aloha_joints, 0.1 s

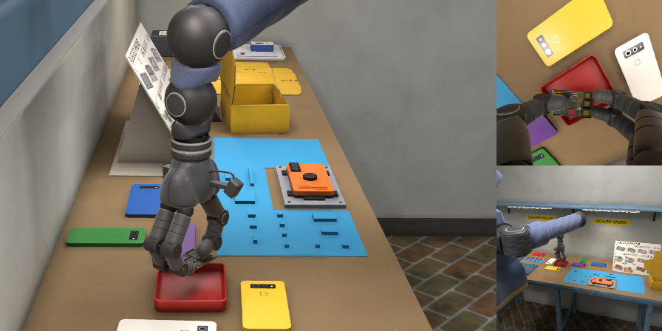R joints 92 4 -112 72 -70 9 89, 845 108 50, -1 0 -100, 34 94 -1, 38, tips 0 -31 158, 15 30 160, -15 30 160. Torso joints 744. Base. Camera 514 1229 622, 20 -92 -33, -97 -22 3
[1.607, 0.068, -1.958, 1.260, -1.218, 0.152, 1.554, 0.25, 0.000, -0.031, 0.158, 0.015, 0.030, 0.160, -0.015, 0.030, 0.160, 0.744, 0.000, 0.000, 0.000]

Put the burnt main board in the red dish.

[1.597, 0.069, -1.960, 1.257, -1.207, 0.141, 1.552, 0.15, 0.000, -0.025, 0.156, 0.015, 0.025, 0.159, -0.015, 0.025, 0.159, 0.744, 0.000, 0.000, 0.000]
